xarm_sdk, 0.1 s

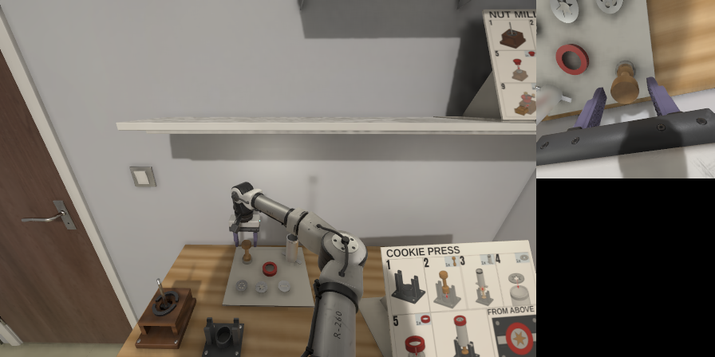R 815 138 100, 0 0 -100, -5 100 0, 62. Base. Camera 263 7 606, 92 7 -38, 8 -100 0
arm.set_servo_cartesian([814.9, 137.9, 99.8, -179.7, -0.2, -177.1])
arm.set_gripper_position(476)
base.move(0.0, 0.0, 0.0)

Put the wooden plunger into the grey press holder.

arm.set_servo_cartesian([814.9, 137.9, 95.8, -179.7, -0.2, -177.1])
arm.set_gripper_position(167)
base.move(-0.3, -0.1, 0.0)
